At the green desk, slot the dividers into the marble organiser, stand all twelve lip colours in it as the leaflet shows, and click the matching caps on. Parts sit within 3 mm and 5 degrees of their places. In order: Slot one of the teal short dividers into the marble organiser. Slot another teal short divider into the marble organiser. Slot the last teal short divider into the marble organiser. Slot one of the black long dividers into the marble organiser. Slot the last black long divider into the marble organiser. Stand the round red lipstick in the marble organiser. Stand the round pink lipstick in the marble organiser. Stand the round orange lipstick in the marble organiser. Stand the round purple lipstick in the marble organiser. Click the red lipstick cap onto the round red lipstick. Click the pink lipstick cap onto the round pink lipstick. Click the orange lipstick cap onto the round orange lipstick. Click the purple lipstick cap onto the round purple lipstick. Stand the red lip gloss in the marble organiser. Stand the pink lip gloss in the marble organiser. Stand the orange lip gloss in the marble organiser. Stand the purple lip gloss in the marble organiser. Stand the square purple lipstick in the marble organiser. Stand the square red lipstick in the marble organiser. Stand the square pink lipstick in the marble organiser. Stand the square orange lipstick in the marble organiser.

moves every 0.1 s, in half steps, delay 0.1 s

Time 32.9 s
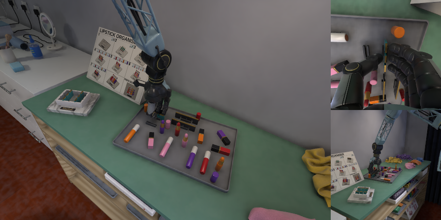C540 R499629401503600508540491591012t500481676i530517678m500517678r470516678e450464349

Rt500503500i500499500m500498500r500498500
Rt500506500i500495500m500495500r500495500
Rm500495500r500495500
Rt500506500i500495500m500495500r500494500
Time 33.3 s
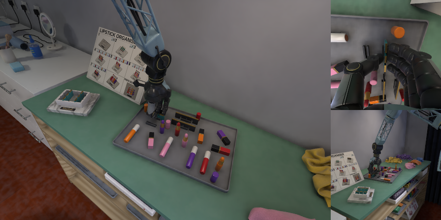C540 R499629401504600508540491591006t500484676i530514678m500514678r470514678e450463349

Rt500506500i500495500m500494500r500494500
Rt500501499i500495500r500499499
Rt500503498i500499499m500498499r500498499
Rt500508496i500499498m500498498r500497498
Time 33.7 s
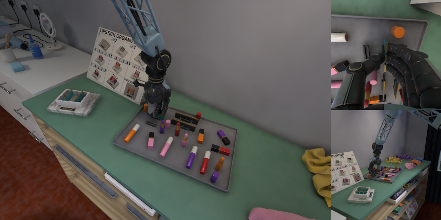C540 R499628401504600509540491591001t500486677i530510679m500510679r470511679e450463349

Rt500512495i500498498m500497497r500495498
Rt500512495i500496499m500495498r500494498
R500496500
R500480500
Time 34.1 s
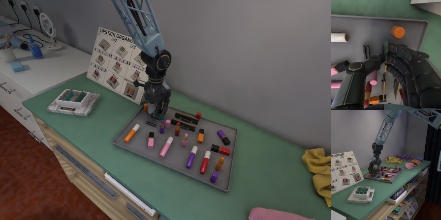C540 R499629401504600508540491591000t500488676i530511678m500511678r470510678e450463349

R496462501500502500500
R468450505500510500500e454460501
R437450511500520500500e429454511
R413460518500526500500e417460521
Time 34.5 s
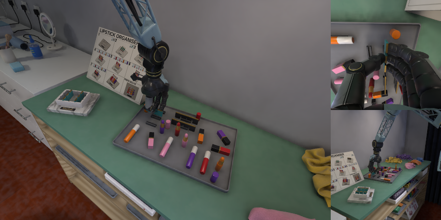C540 R494620401504600509545490589000t500488676i530511678m500511678r470510678e446458348

R405474518498530501500
R405486518498532501500
R406488520498534500500
R409490519498534500500
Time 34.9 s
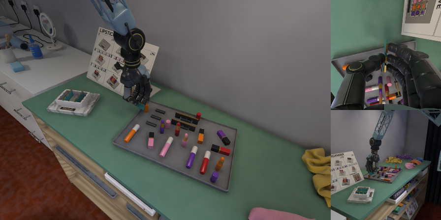C540 R474615405505600507564491576000t500488676i530511678m500511678r470510678e427451353

R411492517500536500500
R414494516500536500500i500495498
R416494516498534500500
R416496516498534500500
